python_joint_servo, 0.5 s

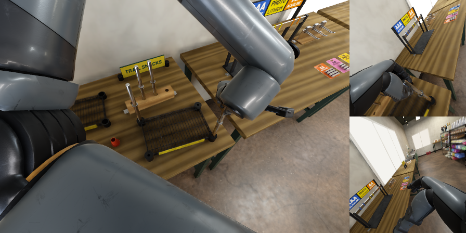R joints -9 41 47 131 -115 76 -114, 466 -344 411, 59 61 -53, 72 -70 0, 96, tips 17 -13 122, 29 106 123, 6 107 125, -18 107 121. L joints 122 45 -108 121 -104 72 -58, 434 23 239, 3 -1 -100, -94 -33 -2, 9, tips 17 -37 123, 25 -65 125, 6 -60 124, -14 -43 57. Torso joints 753. Base. Camera 111 33 643, 47 25 -85, 47 -88 0
right.servo_j([-0.158, 0.719, 0.822, 2.293, -2.000, 1.323, -1.989])
right.gripper.move(0.096)
right.move_thumb(0.017, -0.013, 0.122)
right.move_index(0.029, 0.106, 0.123)
right.move_middle(0.006, 0.107, 0.125)
right.move_ring(-0.018, 0.107, 0.121)
left.servo_j([2.125, 0.787, -1.886, 2.114, -1.823, 1.257, -1.008])
left.gripper.move(0.009)
left.move_thumb(0.017, -0.037, 0.123)
left.move_index(0.025, -0.065, 0.125)
left.move_middle(0.006, -0.060, 0.124)
left.move_ring(-0.014, -0.043, 0.057)
torso.move(0.753)
base.move(0.000, 0.000, 0.000)

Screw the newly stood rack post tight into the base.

left.servo_j([2.124, 0.777, -1.882, 2.104, -1.808, 1.274, -0.986])
left.gripper.move(0.015)
left.move_thumb(0.017, -0.035, 0.122)
left.move_index(0.025, -0.067, 0.125)
left.move_middle(0.006, -0.065, 0.123)
left.move_ring(-0.013, -0.043, 0.057)
